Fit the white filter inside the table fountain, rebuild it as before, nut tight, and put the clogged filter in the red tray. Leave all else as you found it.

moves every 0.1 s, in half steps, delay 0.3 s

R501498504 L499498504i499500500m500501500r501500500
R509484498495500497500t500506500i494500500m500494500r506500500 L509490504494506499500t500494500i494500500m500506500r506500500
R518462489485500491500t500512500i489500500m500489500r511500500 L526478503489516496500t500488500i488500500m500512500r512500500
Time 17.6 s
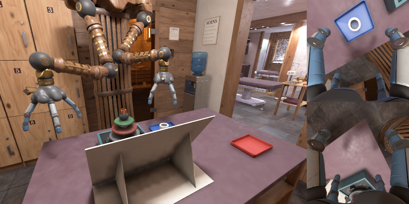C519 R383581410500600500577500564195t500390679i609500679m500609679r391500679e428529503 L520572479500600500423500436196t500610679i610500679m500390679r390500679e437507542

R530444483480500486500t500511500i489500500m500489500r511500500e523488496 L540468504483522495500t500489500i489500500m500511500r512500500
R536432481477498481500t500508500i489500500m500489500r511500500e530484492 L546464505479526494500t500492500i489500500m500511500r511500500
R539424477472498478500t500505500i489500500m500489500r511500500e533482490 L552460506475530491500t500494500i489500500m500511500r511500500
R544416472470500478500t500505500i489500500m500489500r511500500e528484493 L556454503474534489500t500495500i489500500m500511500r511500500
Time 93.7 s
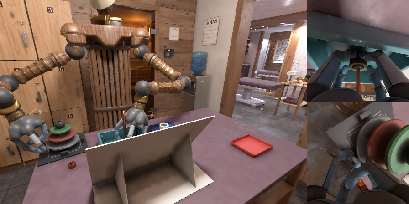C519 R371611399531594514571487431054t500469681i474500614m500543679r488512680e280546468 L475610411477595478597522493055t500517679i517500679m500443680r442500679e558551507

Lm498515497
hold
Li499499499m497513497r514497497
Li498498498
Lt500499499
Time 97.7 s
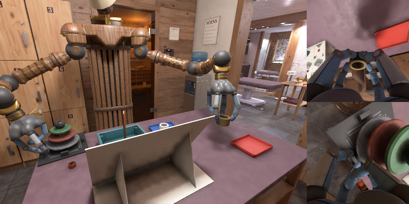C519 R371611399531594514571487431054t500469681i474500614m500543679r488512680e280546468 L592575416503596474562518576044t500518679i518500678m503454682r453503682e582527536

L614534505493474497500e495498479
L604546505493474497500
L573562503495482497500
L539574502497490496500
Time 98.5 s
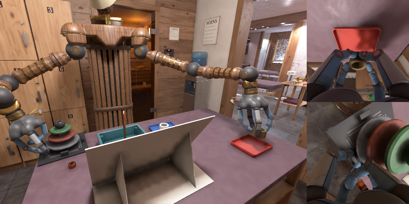C519 R371611399531594514571487431054t500469681i474500614m500543679r488512680e280546468 L637595418513595472532523592044t500518679i518500678m503454682r453503682e579530531

hold
hold
hold
L498496500
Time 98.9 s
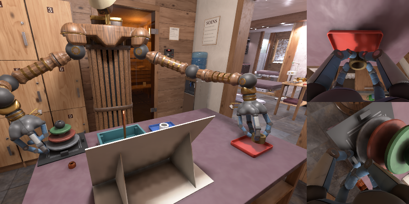C519 R371611399531594514571487431054t500469681i474500614m500543679r488512680e280546468 L637601418515595472532523592044t500518679i518500678m503454682r453503682e578533530

L496496499
hold
hold
hold
L496510503
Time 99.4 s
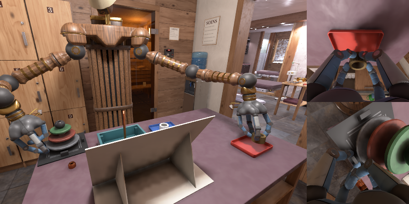C519 R371611399531594514571487431054t500469681i474500614m500543679r488512680e280546468 L637600417515595472532523592044t500518679i518500678m503454682r453503682e578533530

L494522503e495506495
L494534501e493508493
L494540503
L494536503
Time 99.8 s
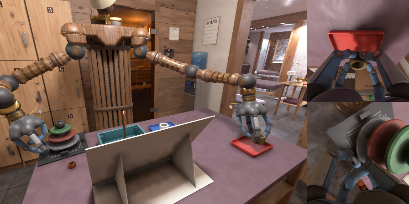C519 R371611399531594514571487431054t500469681i474500614m500543679r488512680e280546468 L636601417515595472532523592044t500518679i518500678m503454682r453503682e578534530

L496526503
L498512502
Lt500499501i499501501
hold
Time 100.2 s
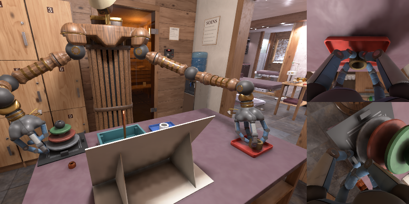C519 R371611399531594514571487431054t500469681i474500614m500543679r488512680e280546468 L635610417515595472532522592044t500518679i518500678m503454682r453503682e577536530

Li497502501
Lt500498499i496501500m500488500r488500500
Lt500497498i495501498m500485500r485500500
Lt500497497i494500497m500485500r485500500
Lt500500499i499499498
